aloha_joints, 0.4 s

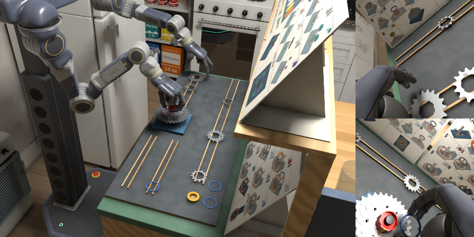R joints -68 25 41 112 -31 -92 13, 441 -29 119, 1 -1 -100, 100 0 1, 35, tips 15 20 124, 23 71 125, 6 71 125, -10 42 56, -22 42 51. L joints 96 62 -103 107 47 -51 21, 438 365 55, 2 0 -100, -100 0 -2, 92, tips 15 7 124, 24 -101 125, 6 -100 125, -10 -40 66, -21 -39 59. Torso joints 662. Base. Camera 780 -1077 899, -23 76 -61, 95 30 3
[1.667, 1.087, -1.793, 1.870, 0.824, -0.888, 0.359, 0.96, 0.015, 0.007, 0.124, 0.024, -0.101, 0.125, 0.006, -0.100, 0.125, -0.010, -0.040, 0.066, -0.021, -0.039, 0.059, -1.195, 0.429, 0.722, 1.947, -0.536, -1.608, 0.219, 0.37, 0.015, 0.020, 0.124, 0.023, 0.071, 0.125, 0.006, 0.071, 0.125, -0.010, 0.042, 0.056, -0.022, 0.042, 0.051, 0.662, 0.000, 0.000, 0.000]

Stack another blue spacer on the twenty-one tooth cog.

[1.667, 1.087, -1.793, 1.871, 0.824, -0.889, 0.360, 0.96, 0.015, 0.006, 0.124, 0.024, -0.100, 0.125, 0.006, -0.100, 0.125, -0.010, -0.040, 0.066, -0.021, -0.039, 0.059, -1.248, 0.447, 0.676, 1.878, -0.589, -1.591, 0.323, 0.21, 0.014, 0.028, 0.123, 0.023, 0.069, 0.125, 0.006, 0.066, 0.124, -0.010, 0.043, 0.056, -0.021, 0.041, 0.052, 0.662, 0.000, 0.000, 0.000]
